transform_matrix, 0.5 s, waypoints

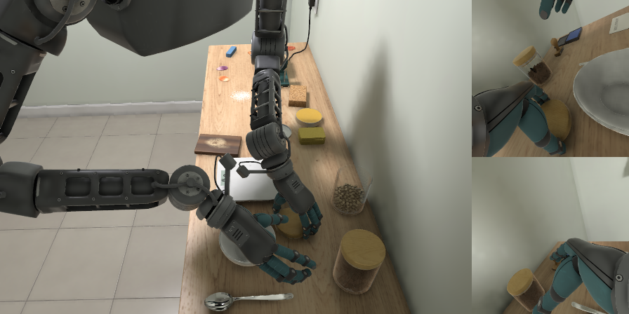R 395 -114 170, 41 71 -57, 87 -49 0, 96, tips 15 -10 124, 21 99 126, 4 104 125, -13 104 122. L 304 17 19, -1 0 -100, -100 2 1, 80, tips 15 1 125, 21 -94 126, 4 -94 125, -12 -89 122. Base. Camera 580 -443 721, -52 52 -67, 73 69 -3
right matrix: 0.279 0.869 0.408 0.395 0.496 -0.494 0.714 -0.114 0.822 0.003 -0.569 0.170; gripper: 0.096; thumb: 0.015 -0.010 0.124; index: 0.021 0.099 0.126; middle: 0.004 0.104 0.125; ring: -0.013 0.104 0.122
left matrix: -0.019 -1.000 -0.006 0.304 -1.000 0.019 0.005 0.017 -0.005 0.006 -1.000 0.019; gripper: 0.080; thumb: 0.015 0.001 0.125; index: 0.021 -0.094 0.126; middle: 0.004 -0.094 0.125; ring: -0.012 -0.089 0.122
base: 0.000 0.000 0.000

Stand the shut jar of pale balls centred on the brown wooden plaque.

right matrix: 0.279 0.869 0.408 0.395 0.496 -0.494 0.714 -0.114 0.822 0.003 -0.569 0.169; thumb: 0.015 -0.010 0.123; index: 0.021 0.103 0.125; ring: -0.013 0.105 0.122
left matrix: -0.027 -1.000 -0.006 0.304 -1.000 0.027 0.005 0.017 -0.005 0.006 -1.000 0.036; gripper: 0.062; thumb: 0.019 -0.058 0.113; index: 0.020 -0.059 0.123; middle: 0.005 -0.074 0.123; ring: -0.013 -0.089 0.122
